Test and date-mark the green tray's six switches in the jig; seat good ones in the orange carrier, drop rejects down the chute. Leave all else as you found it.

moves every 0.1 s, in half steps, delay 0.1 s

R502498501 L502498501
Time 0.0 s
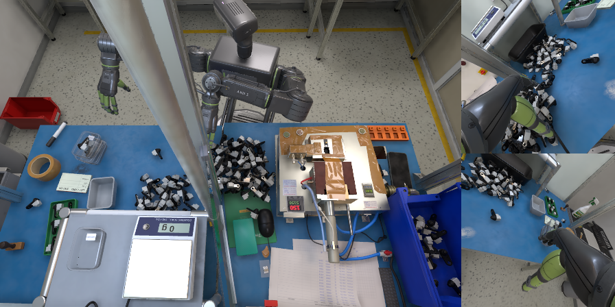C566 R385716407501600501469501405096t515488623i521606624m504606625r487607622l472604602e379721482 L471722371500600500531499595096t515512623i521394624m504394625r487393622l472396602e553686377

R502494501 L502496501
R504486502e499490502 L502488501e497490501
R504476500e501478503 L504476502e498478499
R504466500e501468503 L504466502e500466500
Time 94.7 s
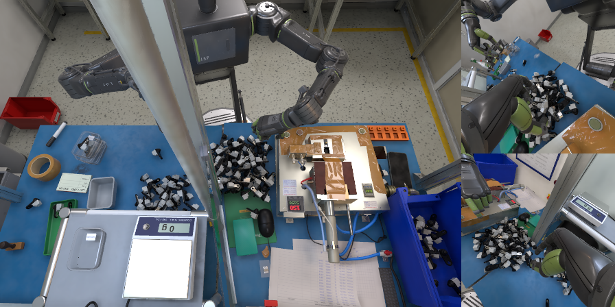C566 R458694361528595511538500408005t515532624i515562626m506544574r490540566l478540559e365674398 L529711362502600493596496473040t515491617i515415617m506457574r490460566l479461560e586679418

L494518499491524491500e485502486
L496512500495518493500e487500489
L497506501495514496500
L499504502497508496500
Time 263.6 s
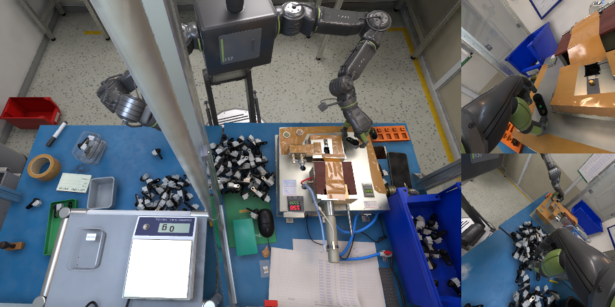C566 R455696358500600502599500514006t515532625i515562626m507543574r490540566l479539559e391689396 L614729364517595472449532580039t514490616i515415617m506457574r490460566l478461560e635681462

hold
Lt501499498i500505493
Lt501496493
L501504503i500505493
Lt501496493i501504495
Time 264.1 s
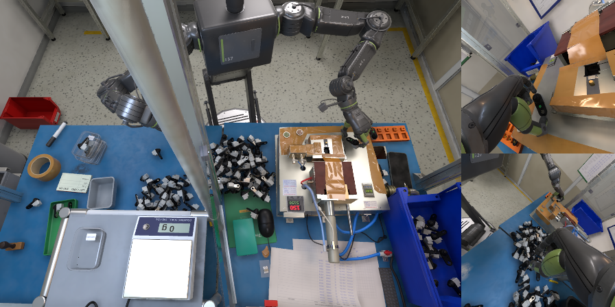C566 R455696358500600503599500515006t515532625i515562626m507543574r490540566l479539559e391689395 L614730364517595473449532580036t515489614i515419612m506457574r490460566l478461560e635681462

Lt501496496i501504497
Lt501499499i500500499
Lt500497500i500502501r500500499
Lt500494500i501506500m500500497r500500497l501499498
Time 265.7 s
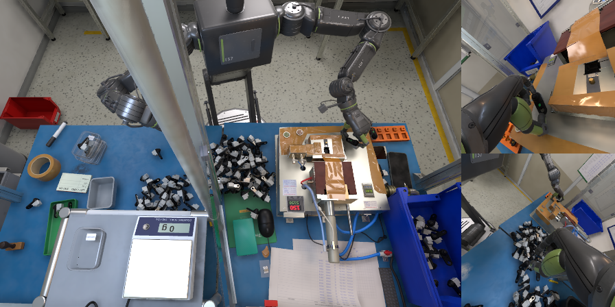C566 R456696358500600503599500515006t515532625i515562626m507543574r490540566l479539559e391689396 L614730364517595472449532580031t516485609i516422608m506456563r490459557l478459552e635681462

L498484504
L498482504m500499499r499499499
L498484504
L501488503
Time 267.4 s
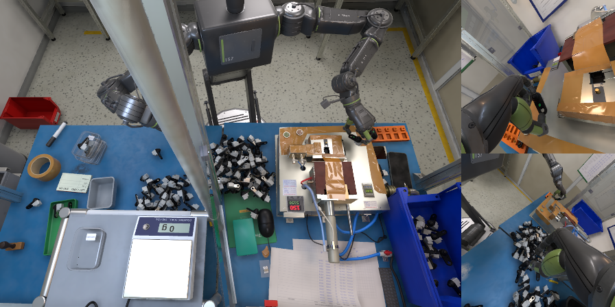C566 R456696358500600503599500515006t515532625i515562626m507543574r490540566l479539559e391689396 L615722365516595473451531581032t516485609i516422608m506455562r490458556l478458551e635678466

L563486531518524504500
L571488532520528505500
L571490532522528506500
L569490531522528506500
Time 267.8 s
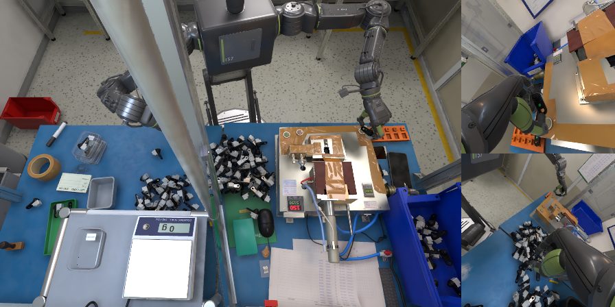C566 R456696358500600502599500515006t515532625i515562626m507543574r490540566l479539559e391689396 L627720370509598483463519591032t516485609i516422608m506455562r490458556l478458551e635677475

L569494531522528506500
L567496532520528505500
L565508531520528505500
L561524530520528505500t499492498r500499500
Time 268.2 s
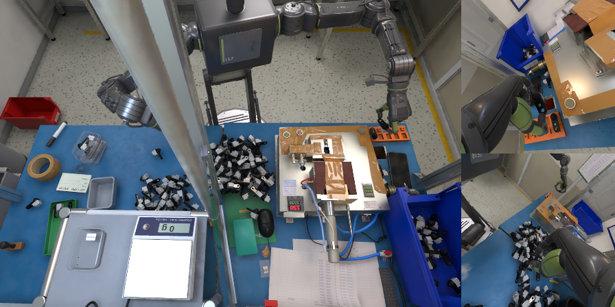C566 R456696358500600503599500514006t515532625i515562626m507543574r490540566l479539559e391689396 L642719377502600498482503598032t516485609i516422608m506455562r490458556l478458551e635677478

L549546524516522503500
L538564518513516502500
L524568514508510502500
L510560507504506502500e502504487
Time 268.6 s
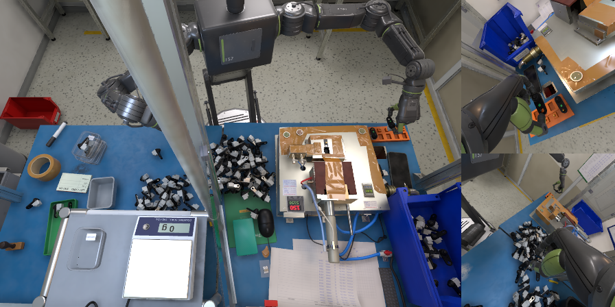C566 R456696358500600503599500515006t515532625i515562626m507543574r490540566l479539559e391689396 L655731383499599511500489599032t515485609i516422608m506455562r490457556l478458551e635679473

L503546504e502502492
L499530502e503504495
L498514504501500498500e501504498
Le499500497
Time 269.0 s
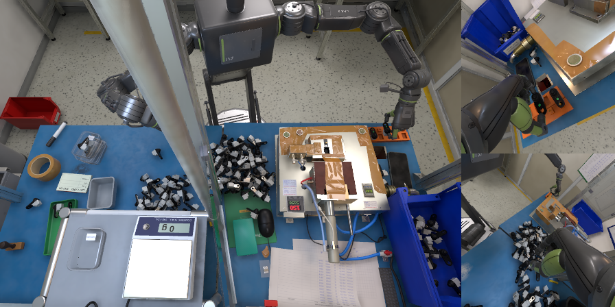C566 R456696358499600503599500514006t515532625i515562626m507543574r490540566l479539559e391689396 L656740384499599512502488599032t515485609i516422608m506455562r490457556l478458551e635679472

L497498501
hold
hold
hold
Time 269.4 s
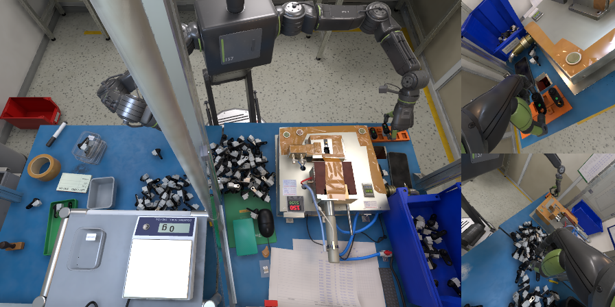C566 R456696358500600503599500515006t515532625i515562626m507543574r490540566l479539559e391689396 L656741384499599512502488599032t515485609i516422608m506455562r490457556l478458551e635679472

hold
hold
hold
L497494501
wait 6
L499510502499500502500
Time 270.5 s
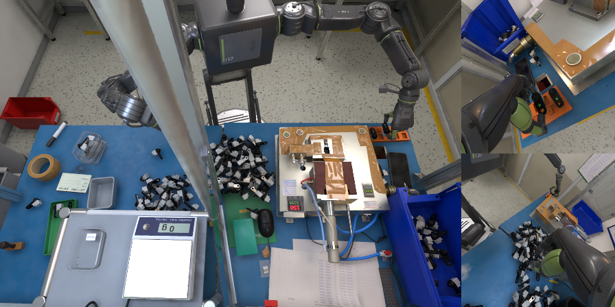C566 R456696358500600503599500515006t515532625i515562626m507543574r490540566l479539559e391689396 L655740383499599512502488599032t515485609i516422608m506455562r490457556l478458551e635679472

L499520502
L499520502499500502500
L498514504t501491498i501506500
L498508504497500501500
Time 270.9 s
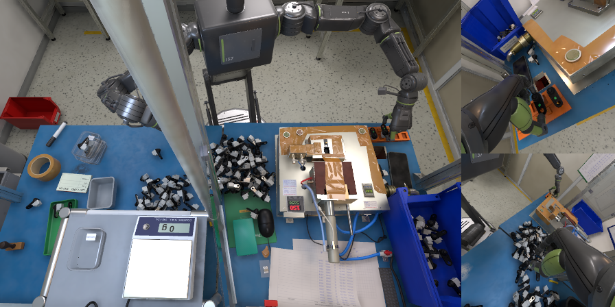C566 R456696358500600503599500515006t515532625i515562626m507543574r490540566l479539559e391689396 L656744383498599512502488599032t515485609i516422608m506455562r490457556l478458551e635680472

hold
hold
hold
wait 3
L498498504498500499500
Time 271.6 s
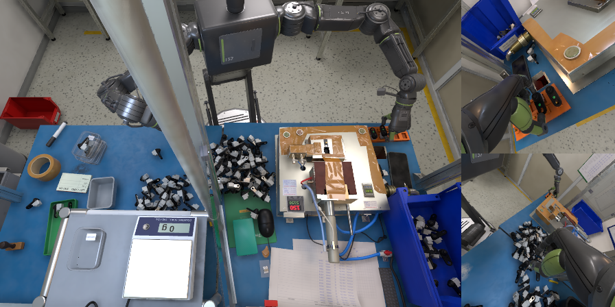C566 R456696358499600503599500515006t515532625i515562626m507543574r490540566l479539559e391689396 L656745384497599511502489599031t515485608i516421609m506455562r490457556l478458551e635680472

L497500505496500500500
L498502504496500500500
L499502502
L499502502
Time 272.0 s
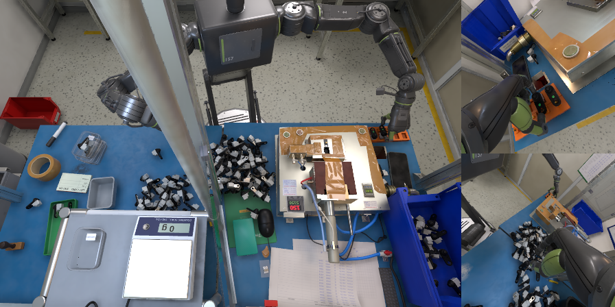C566 R456696358500600503599500515006t515532625i515562626m507543574r490540566l479539559e391689396 L655746384498600509502491600031t515485608i516421609m506455562r490457556l478458551e635680473

L499504502
L498504499
L498502499
L497502501
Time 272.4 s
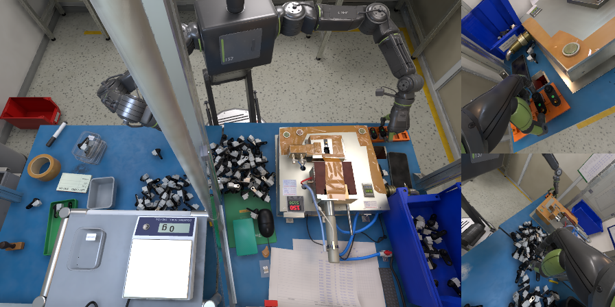C566 R456696358499600503599500514006t515532625i515562626m507543574r490540566l479539559e391689396 L656747384498600509502492600031t515485608i516421609m506455562r490457556l478458551e635681473

L497502501
L497502501
hold
hold
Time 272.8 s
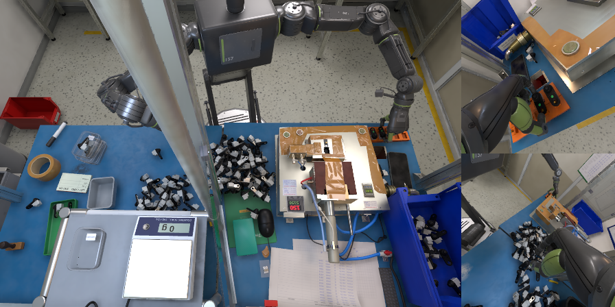C566 R456696358500600503599500515006t515532625i515562626m507543574r490540566l479539559e391689396 L656748384497600509502491600031t515485608i516421609m506455562r490457556l478458551e635681473

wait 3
Lt501492498i501508498
hold
hold
Lt500496499i500504499
Lt499500500i500500501
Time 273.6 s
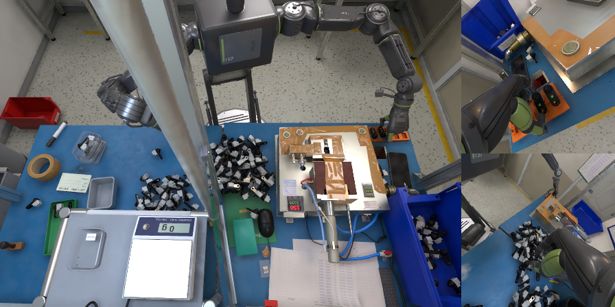C566 R456696358500600503599500515006t515532625i515562626m507543574r490540566l479539559e391689396 L655748384498600509502491600031t516485608i516422609m506455562r490457556l478458551e635681473

L499498502t499502502i500498504
Lt499504507i500496508
Lt499505507i500496507
Li500497504m500501504r500502503l501502502
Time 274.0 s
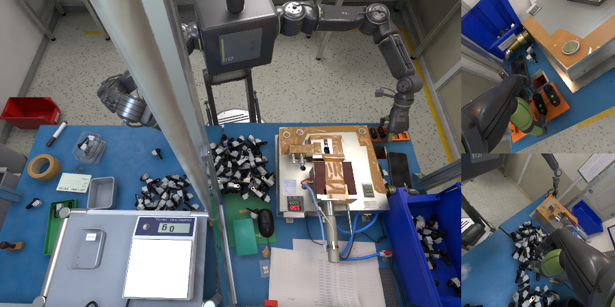C566 R456696358500600503599500515006t515532625i515562626m507543574r490540566l479539559e391689396 L656748384498600509502492600036t515488613i516418615m506455562r490457556l478458551e635681473

Lt501502502i500498501m500502507r500503504l500501503
Lt501501501m500501509r500502506l501502506
L497496501m500501507
L497492501m500500505l500500503
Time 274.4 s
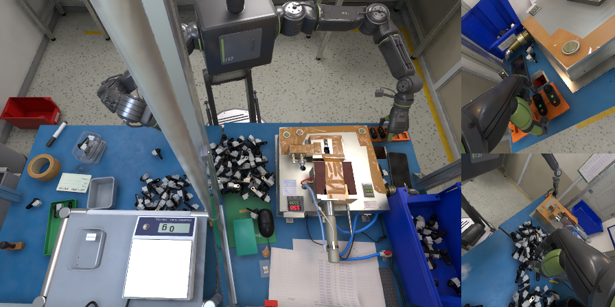C566 R456696358500600503599500515006t515532625i515562626m507543574r490540566l479539559e391689396 L656748384498600509502491600040t515491616i515416617m506457571r490460562l479461557e635681473

L499488502r500500502l500500502
L499484502r500500502l500500502
L499474502r500500502
L499460502r500500502
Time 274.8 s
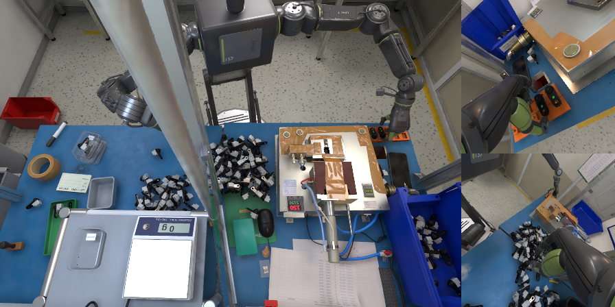C566 R456696358500600503599500515006t515532625i515562626m507543574r490540566l479539559e391689396 L656746383498600509502491600040t515491617i515416617m506457574r490460564l478461559e635681473

L499440502m500500501r500500502
L499418502
L495402502
L490396502
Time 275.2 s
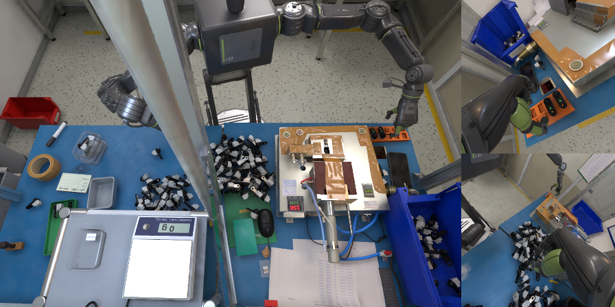C566 R456696358499600503599500515006t515532625i515562626m507543574r490540566l479539559e391689396 L656732383498600508502492600040t515491617i515416617m506457574r490460566l478461559e635679474

L480398499498498504500
L468404498498498508500
L459420498499498511500
L455436496497498510500e498484495
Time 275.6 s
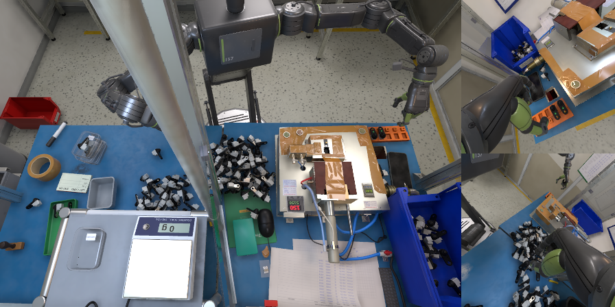C566 R456696358499600503599500515006t515532625i515562626m507543574r490540566l479539559e391689396 L649709383493599507501493600040t515491617i515416617m506457574r490460566l478461559e635675474

L462456497498498508500
L470470499498498508500
L480482499
hold
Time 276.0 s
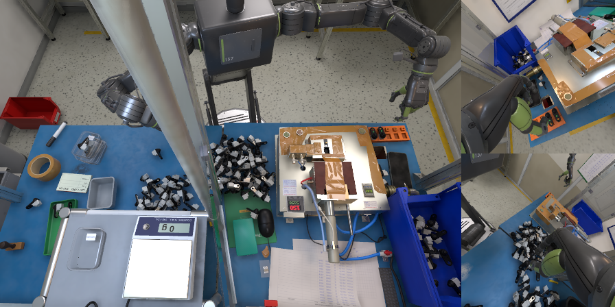C566 R456696358500600503599500515006t515532625i515562626m507543574r490540566l479539559e391689396 L643702382488599506500494600040t515491617i515416617m506457574r490460566l478461559e635674474

hold
hold
hold
B500499500
B499493500
